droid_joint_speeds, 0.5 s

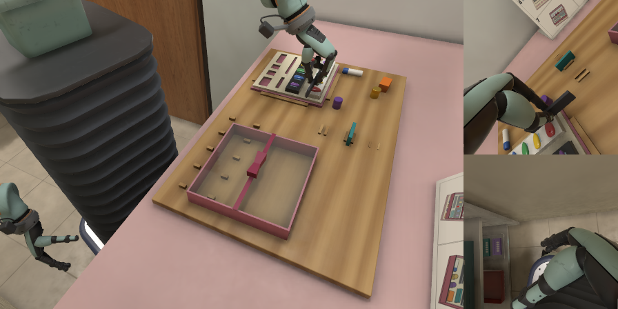R joints -28 13 -19 64 -143 1 -79, 135 -235 552, 67 57 -47, -5 -60 -80, 81, tips 13 -10 103, 18 89 104, 3 90 105. L joints 21 76 -46 121 44 -73 102, 411 354 883, 2 0 -100, -95 -30 -2, 0, tips 13 -33 104, 14 -45 105, 5 -38 52. Torso joints 313. Base. Camera 661 -176 1255, -47 48 -74, 74 68 -2

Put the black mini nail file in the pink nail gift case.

[0.00, 0.00, 0.00, -0.01, 0.00, 0.00, 0.00, 0.00, 0.000, 0.000, 0.000, 0.000, 0.000, 0.000, 0.000, 0.000, 0.000, -0.67, 0.64, 0.12, 0.24, -0.62, 0.65, 0.38, 1.00, 0.000, 0.000, 0.000, 0.000, 0.000, 0.000, 0.000, 0.000, 0.000, 0.001, 0.000, 0.000, 0.000]
